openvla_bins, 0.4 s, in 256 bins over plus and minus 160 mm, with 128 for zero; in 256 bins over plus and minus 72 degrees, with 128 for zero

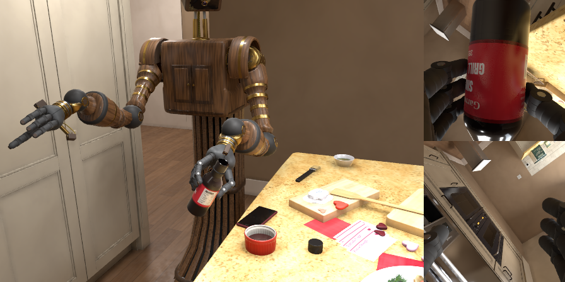R -528 -14 1050, -36 51 -79, 71 -40 -58, 100, tips 0 -60 145, 23 58 147, 0 58 147, -23 58 147. L -10 133 1066, -34 73 -59, 89 46 5, 52, tips 0 36 145, 23 -33 146, 0 -34 147, -23 -31 146. Camera 597, -3 -96 -29

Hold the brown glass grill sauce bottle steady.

133 155 138 108 119 150 202 128 128 128 128 128 128 128 128 128 128 128 128 117 118 130 119 138 120 75 128 128 128 128 128 128 128 128 128 128 128 128
